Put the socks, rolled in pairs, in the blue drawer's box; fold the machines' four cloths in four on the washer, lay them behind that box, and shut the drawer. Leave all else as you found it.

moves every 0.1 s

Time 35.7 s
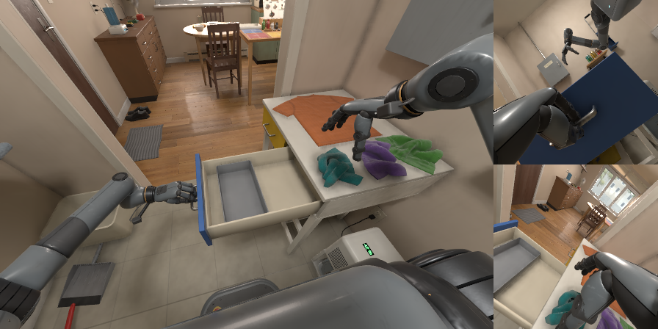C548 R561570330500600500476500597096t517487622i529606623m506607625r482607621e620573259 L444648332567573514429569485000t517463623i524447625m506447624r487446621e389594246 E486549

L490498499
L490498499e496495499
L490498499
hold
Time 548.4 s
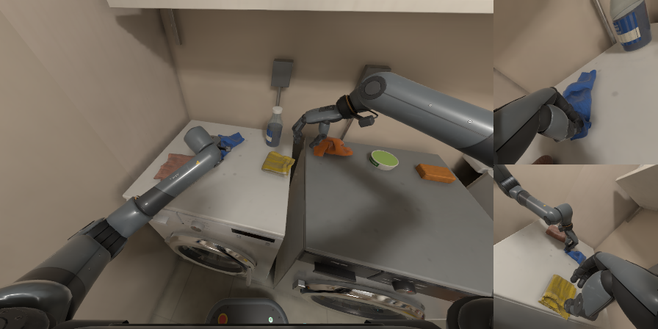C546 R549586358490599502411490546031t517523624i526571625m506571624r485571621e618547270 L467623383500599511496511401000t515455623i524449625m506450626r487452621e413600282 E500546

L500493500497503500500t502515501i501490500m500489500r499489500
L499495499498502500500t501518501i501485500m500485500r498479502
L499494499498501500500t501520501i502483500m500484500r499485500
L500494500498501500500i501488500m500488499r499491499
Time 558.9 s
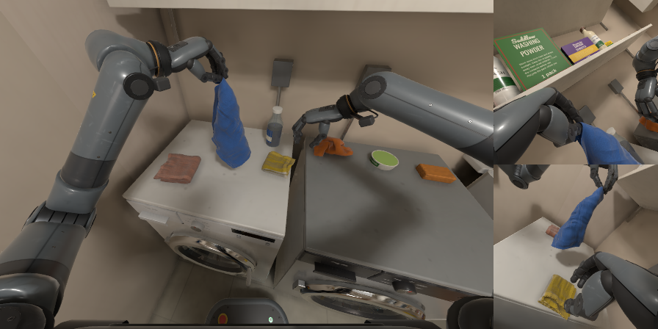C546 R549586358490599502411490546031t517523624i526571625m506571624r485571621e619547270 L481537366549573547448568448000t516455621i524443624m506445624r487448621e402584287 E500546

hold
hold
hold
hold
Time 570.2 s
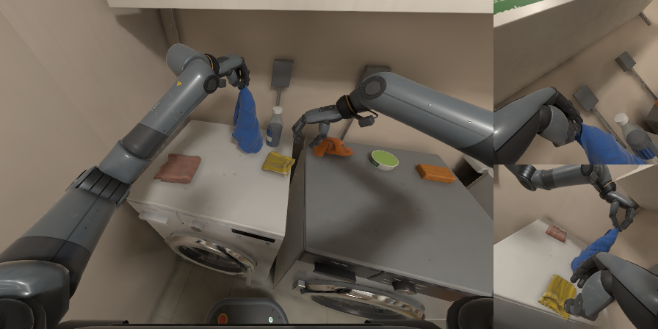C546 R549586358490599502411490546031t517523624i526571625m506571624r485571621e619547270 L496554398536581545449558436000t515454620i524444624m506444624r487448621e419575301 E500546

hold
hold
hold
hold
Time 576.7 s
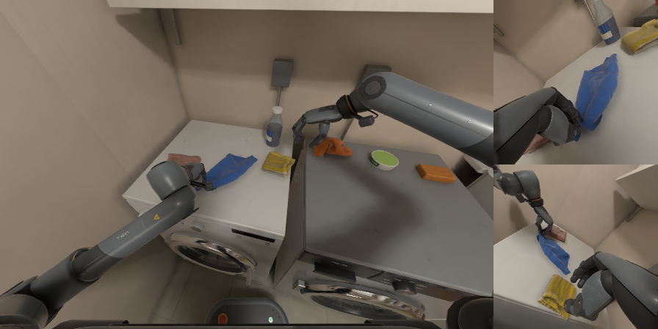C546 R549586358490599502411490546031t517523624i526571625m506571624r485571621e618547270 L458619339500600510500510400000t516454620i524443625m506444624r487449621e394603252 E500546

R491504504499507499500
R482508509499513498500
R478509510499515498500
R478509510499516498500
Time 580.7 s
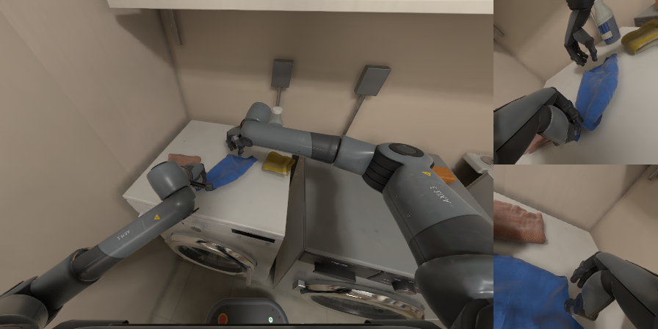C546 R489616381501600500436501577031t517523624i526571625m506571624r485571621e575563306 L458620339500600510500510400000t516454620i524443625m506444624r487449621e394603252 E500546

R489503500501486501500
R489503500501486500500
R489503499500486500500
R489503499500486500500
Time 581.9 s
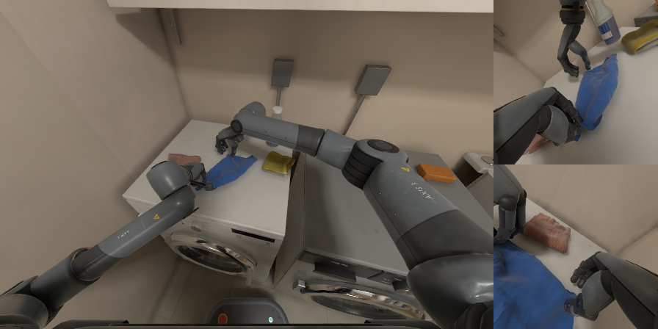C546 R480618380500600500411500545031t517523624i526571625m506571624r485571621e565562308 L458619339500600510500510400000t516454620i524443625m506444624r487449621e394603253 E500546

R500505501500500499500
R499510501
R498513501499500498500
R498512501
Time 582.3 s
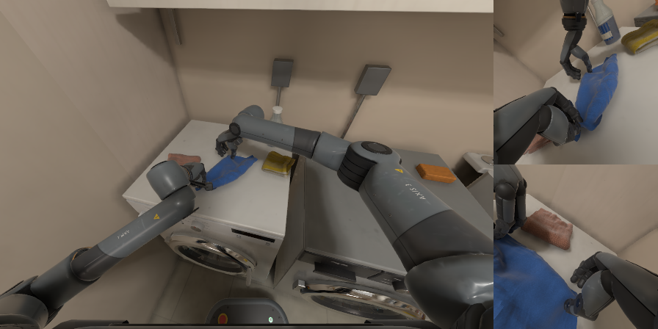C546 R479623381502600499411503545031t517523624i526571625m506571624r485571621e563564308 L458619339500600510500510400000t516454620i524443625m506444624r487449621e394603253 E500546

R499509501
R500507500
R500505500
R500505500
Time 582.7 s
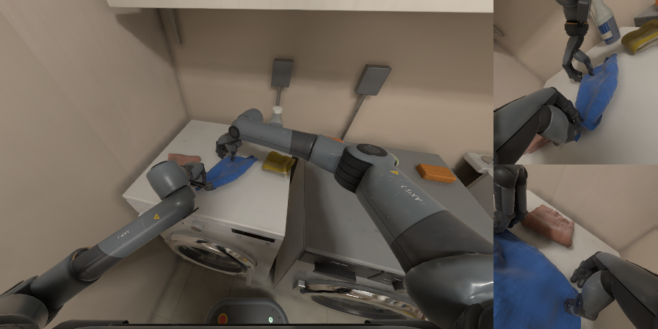C546 R479626381502600499411503545031t517523624i526571625m506571624r485571621e561565308 L458619339500600510500510400000t516454620i524443625m506444624r487449621e394603253 E500546

hold
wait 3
Rt500502500i500498500m500498500r500498500
R501502499500500499500t500505499m500499500r501494500
R502502499t500510498i500495499m500498500
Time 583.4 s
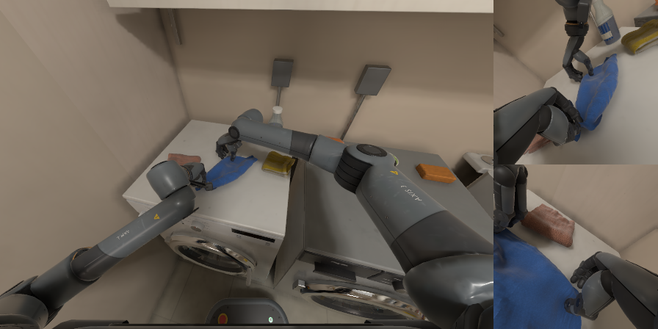C546 R479626381503600499411503545028t517525623i526570625m506570624r486567621e562565308 L458619339500600510500510400000t516454620i524443625m506444624r487449621e394603253 E500546

R502502499499500499500t501516496i499491498m500497499
R503502498t501514497m500496499
R503502498t502516495i499490497m500495498r500499500
R503501499t502516494i499490497m500494498r500498500
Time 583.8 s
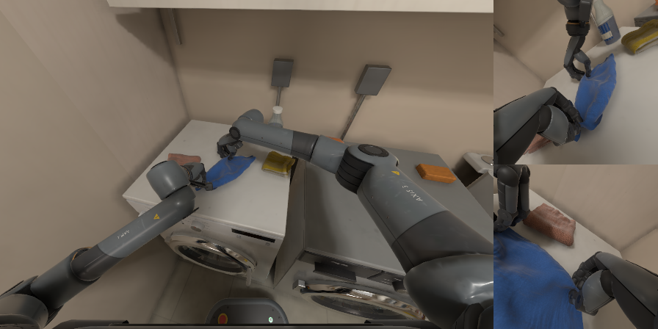C546 R480626380503600498411504545004t518542619i525561623m506565623r486564621e562565308 L458619339500600510500510400000t516454620i524443625m506444624r487449621e394603253 E500546

Ri499491497m500494499r500497500
R502500499500500499500i499492498
R502501499t502509497i499491498m500496500r500497500
R502501499m500496499
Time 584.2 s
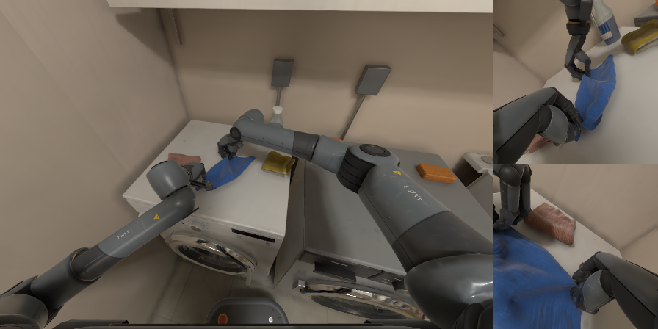C546 R481626380504600499411504545000t517545619i525560623m506562623r486561621e563565308 L458619339500600510500510400000t516454620i524443625m506444624r487449621e394603253 E500546

R502501499499500499500t502511496i499490497m500495499r500497500
R503501499i499489496m500494498r500497500
R502501499t502512495
R502501499i499489496
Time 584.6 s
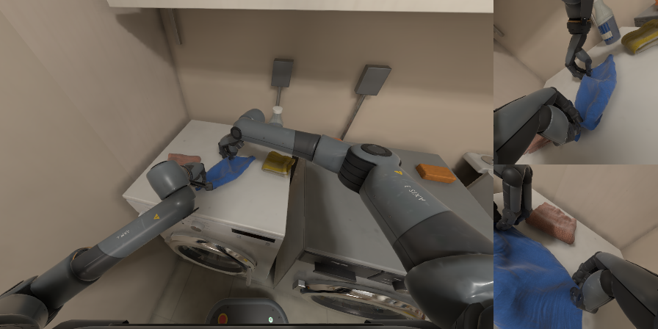C546 R482626380505600498411505545000t517545619i525559623m506562623r486558621e564565308 L458619339500600510500510400000t516454620i524443625m506444624r487449621e394603253 E500546

R502501499m500494498r500499500
R502501499
Rt502513495i499488496
Rr500499500
hold
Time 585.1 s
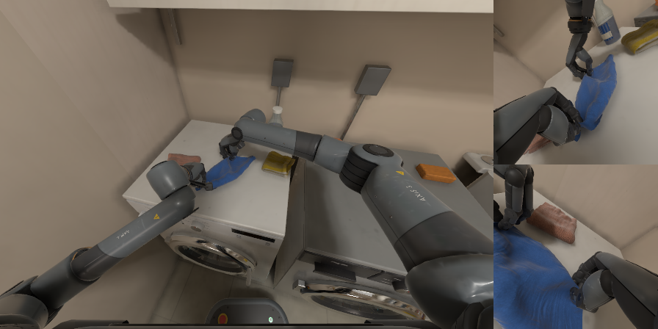C546 R483626379505600498411505545000t517545620i525559624m506562624r487557621e564565308 L458619339500600510500510400000t516454620i524443625m506444624r487449621e394603253 E500546

Rm500493497
Rt502514494i499487496r500499500
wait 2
Ri499487495m500493498r500499500
R501501500 L500499500
R503494498501501501500 L499495501500501499500
R504486497503503503500t503516493i499486495m500493497r500499500 L499491501501503498500
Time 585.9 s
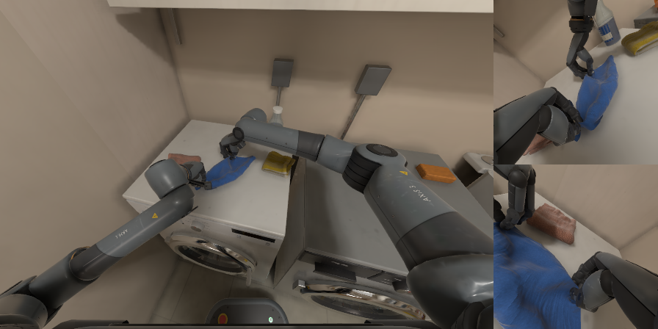C546 R483624379504600499412504547000t517545620i525559624m506559624r487555621e566565307 L458618339501600510499510400000t516454620i524443625m506444624r487449621e394603252 E500546

R504481498503504504500 L499489501501504498500
R504480497503503502500 L498488501501504499500
R504480497502504501500m500493498r500499500e512489499 L498487502501504500500
R505481498502505500500 L498487503501505500500
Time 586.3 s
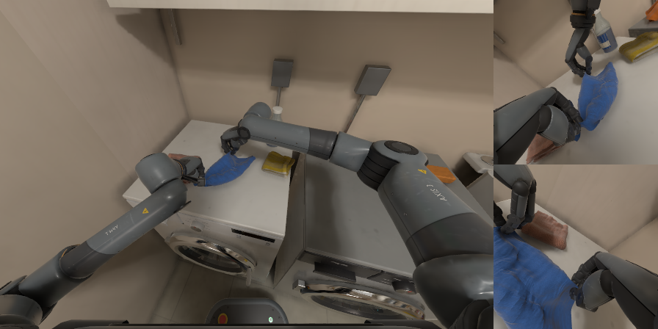C546 R485616378501600503415499552000t517545621i525558625m506558624r487554621e573562307 L457613340503599511492512401000t516454620i524443625m506444624r487449621e392601253 E500546

R507482497503507500500 L498486505502507500500
R509482496504509500500t503517493i499485494r500499500 L498486506503509501500
R510481496504510500500m500494497 L498484507504510501500
R510482496504511499500 L497483508504511500500
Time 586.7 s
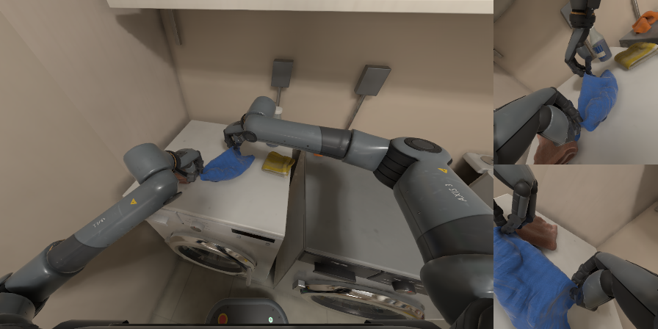C546 R489608377502600509423496563000t517545621i525559625m506558624r487553621e579559305 L456606343504599515479516404000t515454620i524443625m506444624r487449621e389598253 E500546

R510482495505511499500t503517492m500493497 L497483509504511501500
R510482495505511500500 L497483509504511501500
R511482495505512501500 L498483509504511501500
R510483495505512501500r500499500 L498483510504511501500
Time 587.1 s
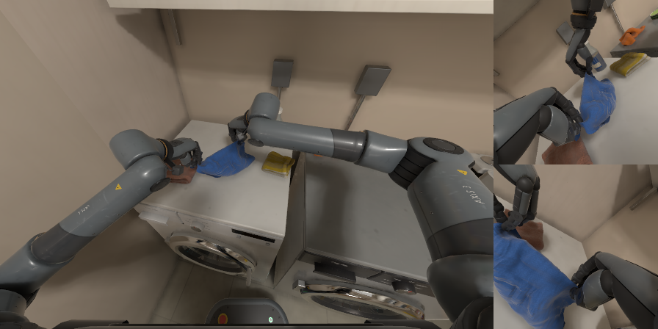C546 R493599375503599517435490576000t517545621i525559625m506558624r487553621e585557303 L455599347505598521462521410000t515454620i524443625m506444624r487449621e386594255 E500546

R509483495505511500500 L499483510504511501500
R509482494505511500500i499484494 L499483510504511502500
R508482494505511501500 L499484511504511502500
R508482494505511501500e505494498 L499483511504511502500
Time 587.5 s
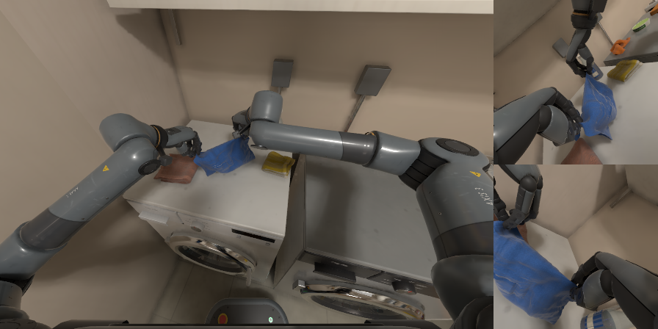C546 R497591373506597524450482585000t517545621i525559625m506557624r487552621e589556301 L455591352506597525447525419000t515454620i524444625m506444624r487449621e385589259 E500546

R508482494505511501500e505493498 L500483511504511502500e496487510
R508482493506511502500 L501483511504511502500
R507483493506511502500 L500483512505511502500
R507484493505512502500 L501483512506511502500
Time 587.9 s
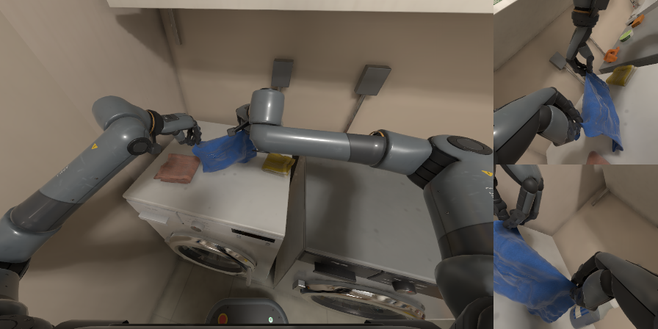C546 R501583370507595531465473590000t517545621i525559625m506557624r487552621e591554300 L455584358508595531433528431000t515454620i524444625m506444624r487449621e384584263 E500546

R506484493506512502500 L501483512506510502500
R506484493506511502500 L501484513506510502500
R505484493506511503500 L502484513506510502500
R505483493506512503500 L503483513506510502500
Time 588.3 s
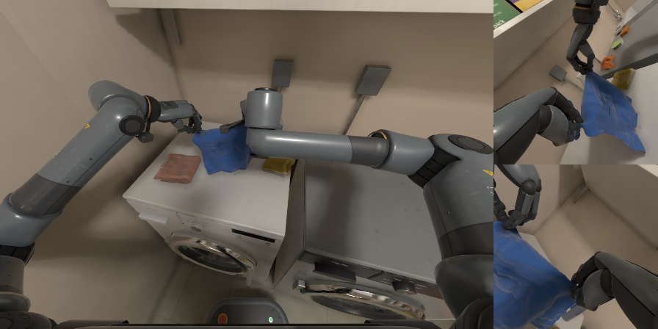C546 R503576367509592538483463591000t517545621i525559625m506557624r487552621e590554300 L456576364510592538422531445000t515454620i524444625m506444624r487449621e385581268 E500546

R504483493506511503500 L504483513507510503500
R503483493506511503500 L504484513507510503500
R503484493507511504500e495495503 L504484513506509503500
R503484493507511504500 L504483514506509504500
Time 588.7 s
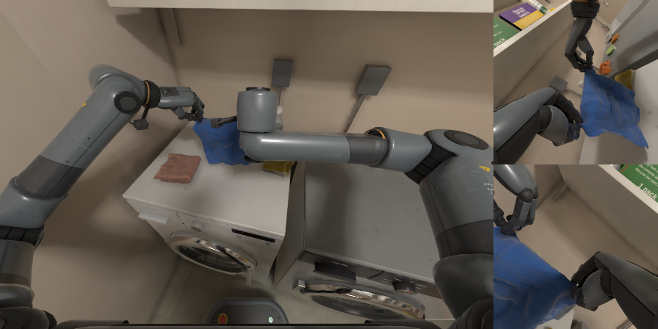C546 R505568364511588546501454589000t517545621i525559625m506557624r487552621e588552302 L458569370511588545414531460000t514454620i524444624m506444624r487449621e387577275 E500546

R503484493506511504500 L505483514507509504500
R502484493506510504500 L505484512507509503500
R501490496504506502500 L503491507504506502500
Lt505484493
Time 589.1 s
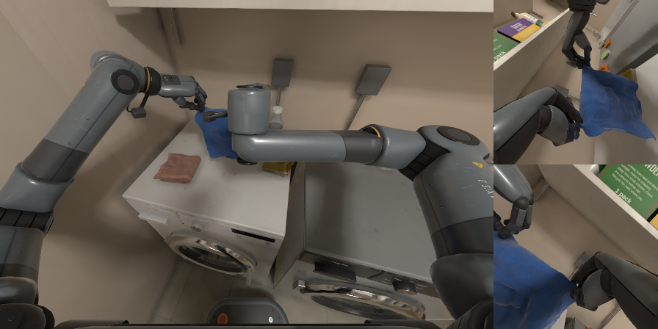C546 R506563362513585551513448584000t517545621i525559625m506557624r487552621e585551303 L459563374513585551409530472000t514453620i524444624m506444624r487449621e390574280 E500546

L500499500
R500500500500500500500
Lm500507497
hold
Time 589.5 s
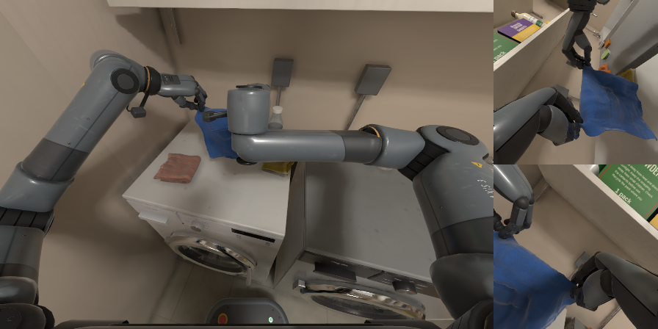C546 R506563362513585551513448584000t517545621i525559625m506557624r487552621e585551303 L459563374513585551409530472000t514453620i524444625m506443624r487449621e390574281 E500546

hold
hold
hold
hold
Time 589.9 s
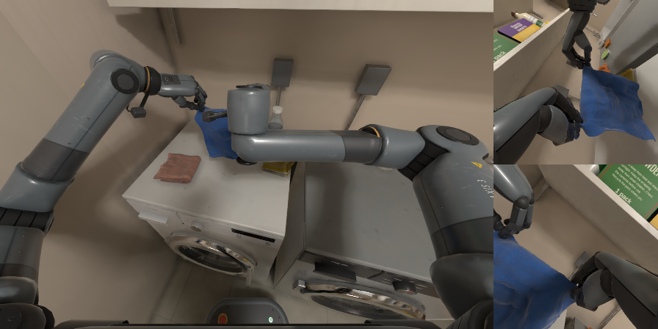C546 R506563362513585551513448584000t517545621i525559625m506557624r487552621e585551303 L459563374513585551409530472000t514453620i524444625m506443624r487449621e390574281 E500546

hold
hold
hold
hold
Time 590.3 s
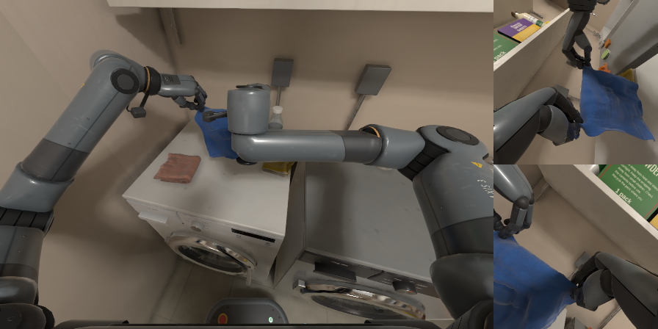C546 R506563362513585551513448584000t517545621i525559625m506557624r487552621e585551303 L459563374513585551409530472000t514453620i524444625m506443624r487449621e390574281 E500546

hold
hold
hold
R504504515 L503505515501499500500
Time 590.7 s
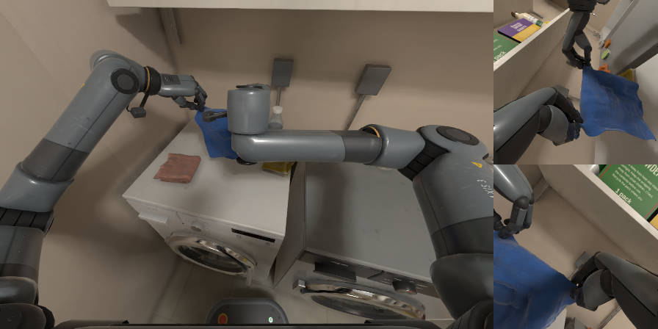C546 R506563363513585551513448584000t517545621i525559625m506557624r487552621e585551303 L459563375513585551409530472000t514453620i524444625m506443624r487449621e390574281 E500546

R507508530501500500500 L506509530501499499500
R509511538502500500500e502501499 L508511538501499499500
R509512538502500500500e500501500 L508511538502498499500i499515494
R508510536502500500500e498502501 L507510536502498499500
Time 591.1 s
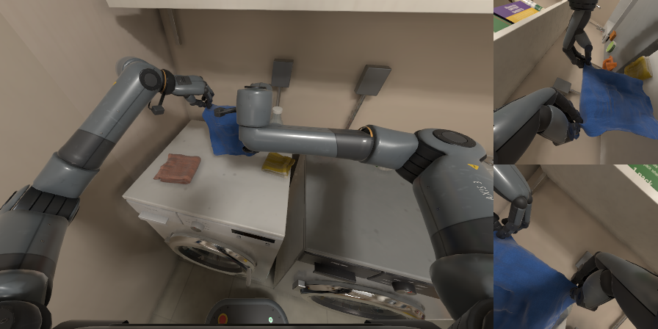C546 R510568379514584552513446583000t517545621i525559625m506557624r487552621e585553303 L462569391513584552410532470000t514453620i524444625m506443624r487449621e397574288 E500546

R507509533502500500500e496503502 L506509533502498498500r500501500
R507509530502500500500e497505501 L506510531m500508497
R506513526e497505501 L505513527502498499500t505483493
R504516518501500500500e497506501 L503516518501498498500t505483492
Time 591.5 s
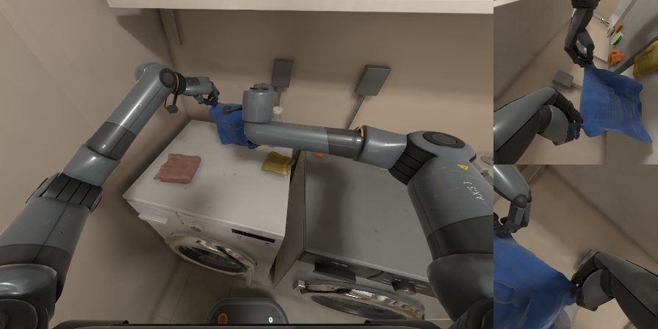C546 R512573391514583553513445582000t517545621i525559625m506557624r487552621e584554303 L465573403514583554411534469000t514453621i524444625m506444625r487450621e406574295 E500546

R502518508e500509499 L501518508501497498500m500508496
R500519498e502509498 L499520498500497499500t505483492
R499520492e502509498 L497520491498497499500
R498520487499500500500e504508497 L496520486497496498500
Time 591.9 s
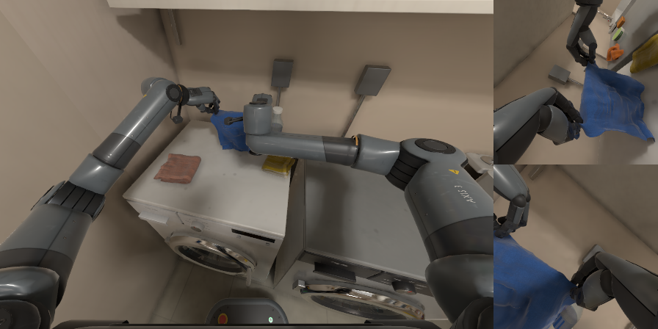C546 R512582391514583554513444582000t517545621i525559625m506557624r487552621e584558303 L464582403513584553414536464000t514453621i524444625m506444625r487450621e406578293 E500546

R496520483498500501500 L495519484496496498500
R495519479497500501500 L495518480494496499500
R494519477497500501500 L495518478493495499500
R495519477497500501500 L495518477493495499500
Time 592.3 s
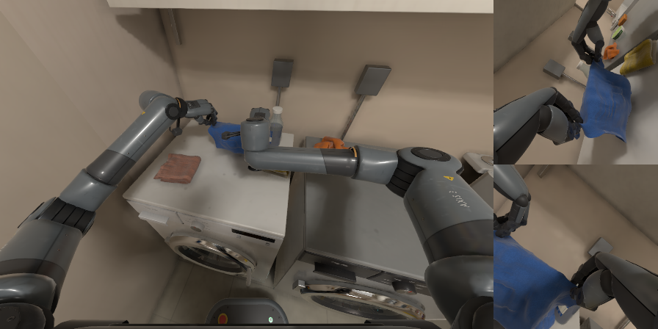C546 R510591381513585551514448584000t517545621i525559625m506557624r487552621e585562302 L462591394512588546418535455000t514453621i524444625m506444625r487450621e401584286 E500546

R495519477496500500500 L495518477493495499500
R495518477496500500500e501506498 L494519478493495500500
R494518477497500501500e501506498 L494519478493496500500
R495519477497500501500 L494518477493495499500
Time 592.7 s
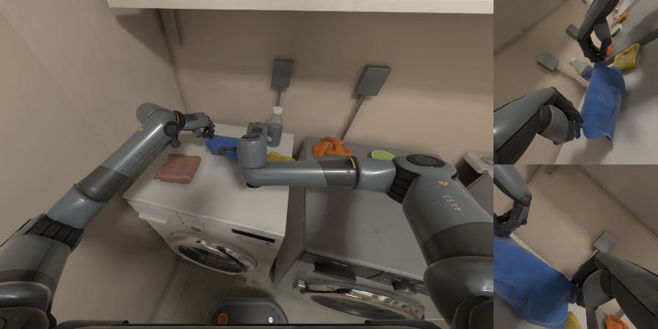C546 R508599371512588546514452587000t517545621i525559625m506557624r487552621e586566301 L459599383509592538421530446000t514453621i524444625m506444625r487450621e396587279 E500546

R495519477496500501500 L495518477493495499500
R495518477496500501500 L495517478492495500500
R494517477497500500500 L495517478492495500500
R494516477496500500500 L494515477493494500500
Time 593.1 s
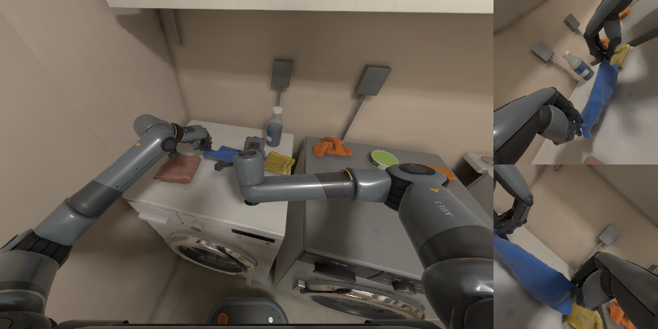C546 R505607361511590542514457589000t517545621i525559625m506557624r487552621e586571299 L457607373507596528426524437000t514453621i524444625m506447623r487450621e393590272 E500546

R494515477496500501500e498506499 L494514477492494501500
R495514476496500501500 L495512477492494501500
R495513476496500501500 L496512477492494501500
R495513476496500501500 L495512477492494501500
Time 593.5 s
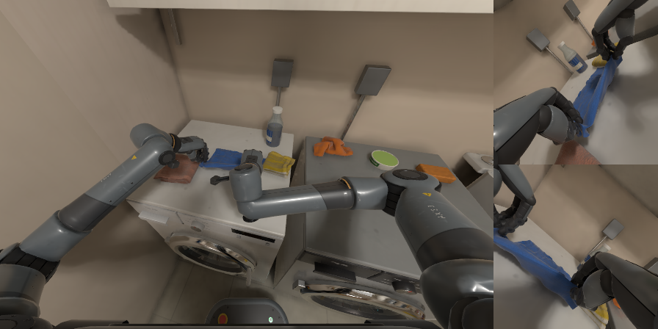C546 R503613350509593537515462591000t517545621i525559625m506557624r487552621e585575298 L455613363504598517433515428000t515453621i524444625m506446624r487450621e390592265 E500546

R494514477496500501500t503518492 L494512477492494501500
R495514477496500500500 L494511477492494501500
R495513476496500501500e496508498 L495511477492493501500
R495513476496500501500m500493497 L495512476492493502500
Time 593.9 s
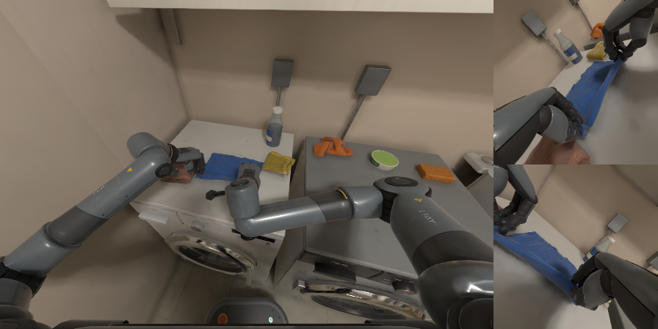C546 R500619340508595531516468593000t517545621i525559625m506557624r487552621e584579297 L452618352501600506440505420000t515453621i524444625m506446624r487450621e387592259 E500546

R495512478496500501500i499483494 L495511478493494502500
R497508486 L497507487495497501500
Rr500499500 L499502496
hold
